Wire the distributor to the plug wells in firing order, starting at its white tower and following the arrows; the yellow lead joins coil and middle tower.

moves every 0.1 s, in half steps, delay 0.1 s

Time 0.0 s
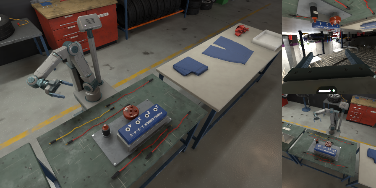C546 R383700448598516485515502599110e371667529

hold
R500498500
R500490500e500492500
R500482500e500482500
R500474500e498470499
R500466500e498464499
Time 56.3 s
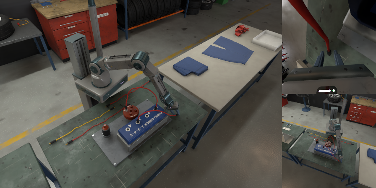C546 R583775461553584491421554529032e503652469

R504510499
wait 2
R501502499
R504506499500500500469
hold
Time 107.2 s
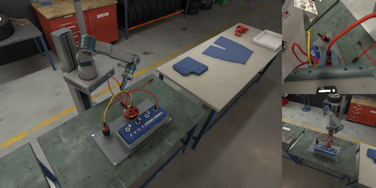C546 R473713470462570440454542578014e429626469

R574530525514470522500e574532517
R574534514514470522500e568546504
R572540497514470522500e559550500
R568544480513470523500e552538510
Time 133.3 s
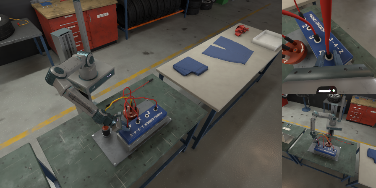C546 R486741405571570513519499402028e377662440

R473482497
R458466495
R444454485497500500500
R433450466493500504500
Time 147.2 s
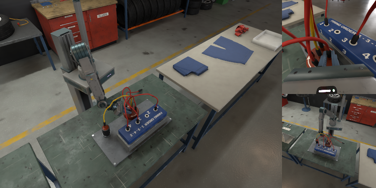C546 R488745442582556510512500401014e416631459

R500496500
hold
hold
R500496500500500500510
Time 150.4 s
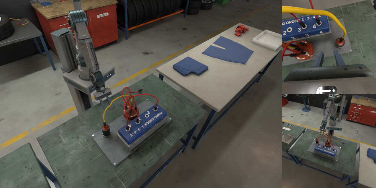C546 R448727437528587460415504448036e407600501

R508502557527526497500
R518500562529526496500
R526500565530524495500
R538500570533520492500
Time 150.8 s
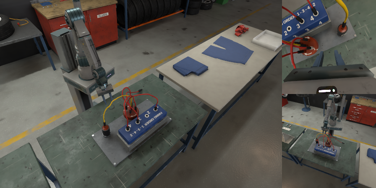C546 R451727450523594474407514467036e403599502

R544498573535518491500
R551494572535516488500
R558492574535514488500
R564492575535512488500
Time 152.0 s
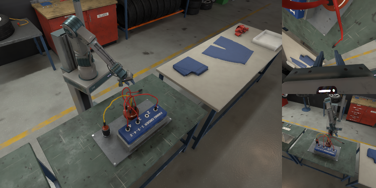C546 R491723497541585532409538516036e408607485

R540532536516524518500
R530532527513528521500
R525534526513530521500
R525536526511530522500
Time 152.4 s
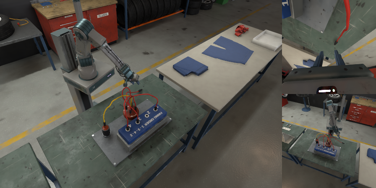C546 R498730504535587534410522537036e421611486

R523536525511530522500
R522542531510530520500
R523552535509530519500
R522558537506522516500
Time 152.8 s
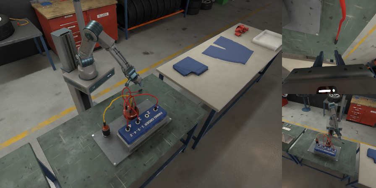C546 R503739511529589534418505557036e434615489

R518560538504512510500
R508548530
R502524514
R500504503
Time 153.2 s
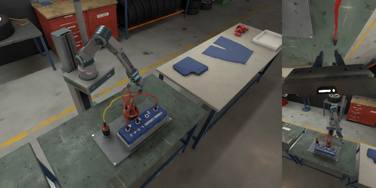C546 R505749517526590534421500561036e443621488

hold
hold
R492526518
R485552537
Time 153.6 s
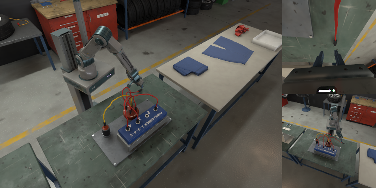C546 R505750518527590534421500561036e444622488

R486572547500498500500
R493578544
R501582537501498499500
R509578532501498499500
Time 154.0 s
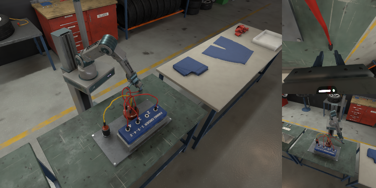C546 R503766527526590535420500560036e454636481

R513564523
R509546516
R504524507
R501508501
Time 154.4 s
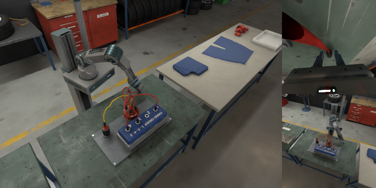C546 R505777530526590535420500560036e460647478

hold
hold
R500500500500500500464
hold
hold
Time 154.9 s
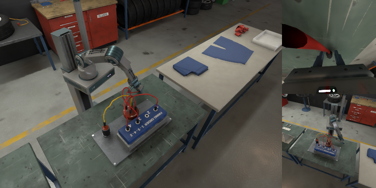C546 R505777530526590535420500560020e460647478

hold
R500486497
R503460489499498499500
R510440475492496494500
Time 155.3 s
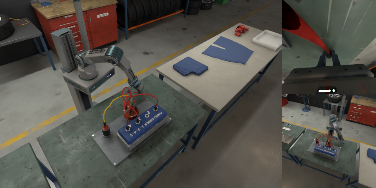C546 R505775530526590535420500560018e459643480

R517430456484492488500
R525432443475488484500
R526438436471484486500
R525446435468484485500
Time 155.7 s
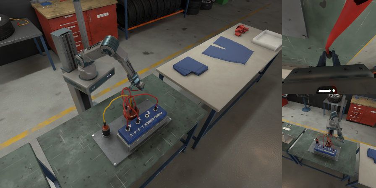C546 R509761520533591525417515553018e452628488

R527452431467486487500
R525456429467488490500
R525458429465488491500
R525462429463488495500
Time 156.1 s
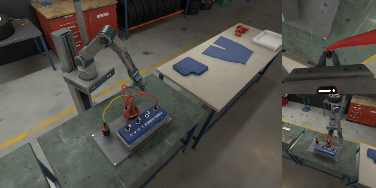C546 R514751506539592507414533539018e449619500

R524464428463488498500
R524466431463488501500
R521468428463488501500
R518470427463490503500
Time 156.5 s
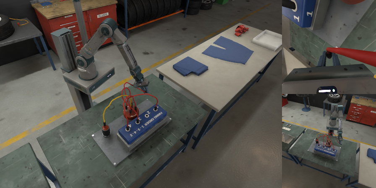C546 R520744492541590487412543521018e451616515

R516472427463490506500
R511474428463490509500
R504474427462490512500
R499474426465492515500
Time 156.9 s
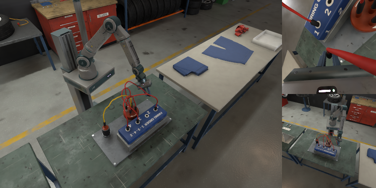C546 R523738476539586467409542502018e456619529

R496474426466494516500
R492476427468494518500
R487476428468492521500
R484476428470494524500
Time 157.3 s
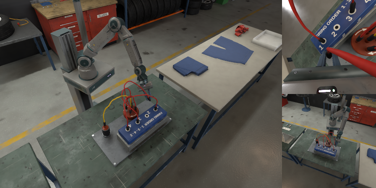C546 R522733461531580449405529489018e462626540

R483480427472494525500e534544526
R486488424473496527500e538548512
R488494420477496526500e538550498
R493500423483498520500e534546481
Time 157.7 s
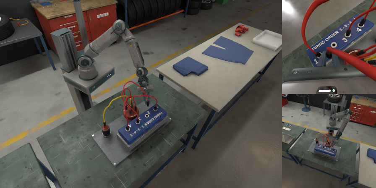C546 R519729446519573434402508481018e470636543

R500508433491498511500
R501510453
R500506479
hold
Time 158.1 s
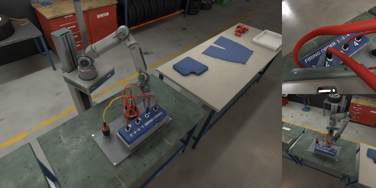C546 R519731433515570430402500480018e473640537

hold
hold
hold
R498514504
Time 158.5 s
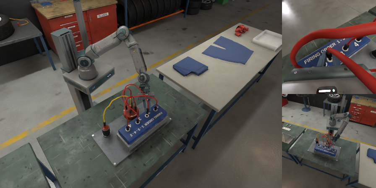C546 R519731434515570430402500479018e473640537

R498526507
R500530506
R500524500501500501500
R499520493
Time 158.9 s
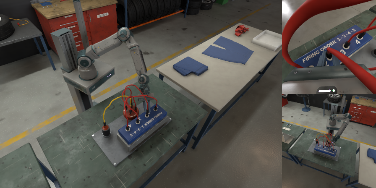C546 R518736435515570430402500480018e475643537

R501518489
R502516493
R501516499
hold
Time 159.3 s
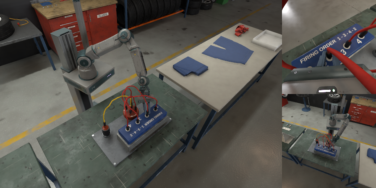C546 R518739433514571431402500480018e476645536

hold
hold
R500520500
R500534500
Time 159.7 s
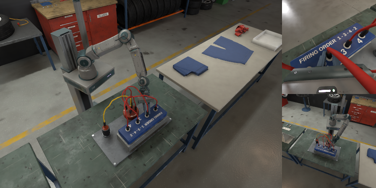C546 R518740433515570430402500480018e477646536

R500542500503500500500
R501544501505500503500
R501546501508500503500
R501552501
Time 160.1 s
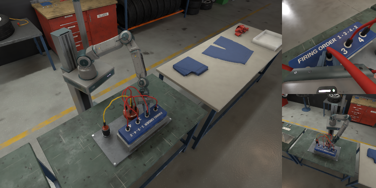C546 R518741433515569429402501480018e478649536

R504506496501500501500
hold
hold
hold
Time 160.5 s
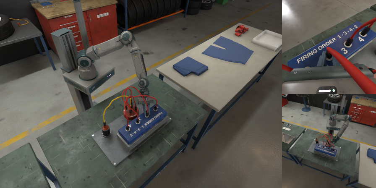C546 R518742433514569429402500480018e478650537

hold
R506512498506498500500
R507526496508498501500
R507536496513498502500
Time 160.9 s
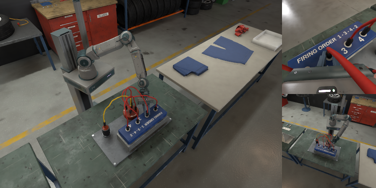C546 R518742433515569429402500480018e478649536

R507546496517498504500
R506548498513498499500
R506550498506498498500
R504550499501500499500
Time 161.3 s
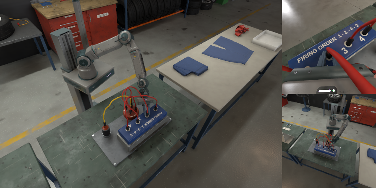C546 R518743433517570431402502479018e478648534

R507544499498500504500
R507544499505500509500
R504506496504500499500
hold
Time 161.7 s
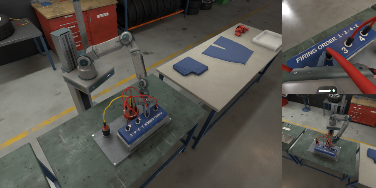C546 R518743433515569429402501480018e479650537

hold
hold
hold
R506506498501498499510
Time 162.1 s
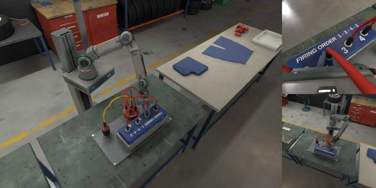C546 R518743433515569429402501480018e478650537

hold
R502502496
hold
R498494507501500499500
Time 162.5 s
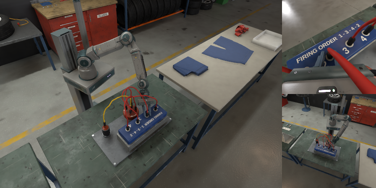C546 R519744433516569430402501479028e479650536

R496484517
R493470531
R490458543
R489454560
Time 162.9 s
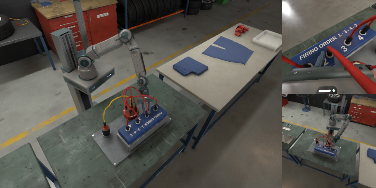C546 R518738439517570430402502479028e475644541

R490460579
R486474593
R479492599
R463494594
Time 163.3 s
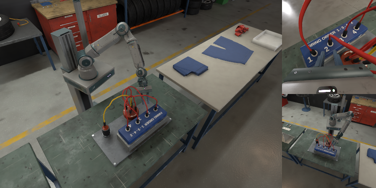C546 R514733457517570430402502479028e468640558

R447478582
R435456566500502500517
R427444554
R426438547500500500522
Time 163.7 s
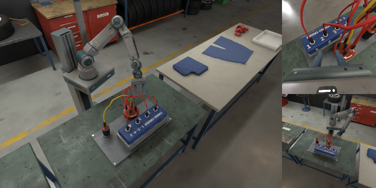C546 R502725472517570430402502479045e455632573

R428436542
R435444539500500500515
R448456538
R466472531
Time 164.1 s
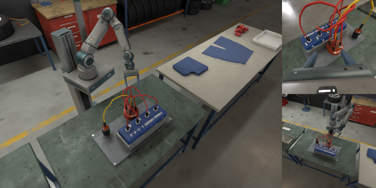C546 R488713480517570431402503478080e437623581

R485486516499502501500
hold
hold
hold
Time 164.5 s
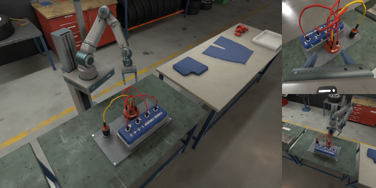C546 R486712482516570430402502479080e434623584

hold
hold
hold
hold
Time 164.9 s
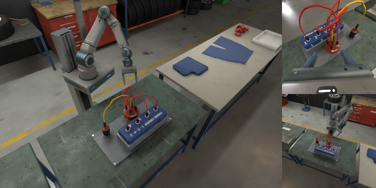C546 R486712482516569430402502479080e434623584

hold
hold
hold
hold
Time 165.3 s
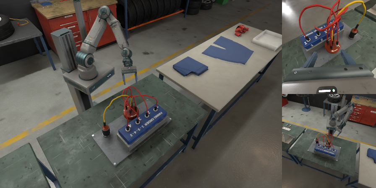C546 R486712482516569430402502479080e434623584

done
